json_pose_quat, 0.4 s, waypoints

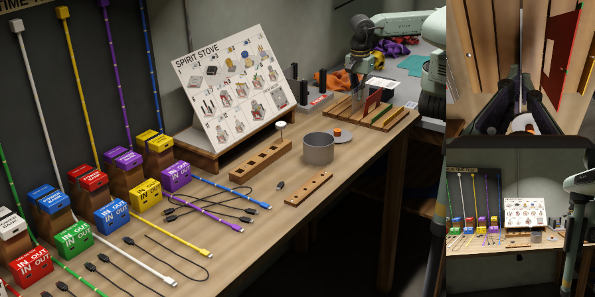R 562 -47 939, 0 0 -100, -98 -18 0, 1. Base. Camera -483 1326 1703, 70 -52 -49, -63 -78 -8
{"arm": {"position": [0.562, -0.047, 0.939], "rotation": [0.000, 0.768, -0.641, 0.002], "gripper": 0.001}, "base": [0.000, 0.000, 0.000]}

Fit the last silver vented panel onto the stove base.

{"arm": {"position": [0.609, -0.064, 1.027], "rotation": [-0.002, 0.888, -0.459, 0.001], "gripper": 0.000}}
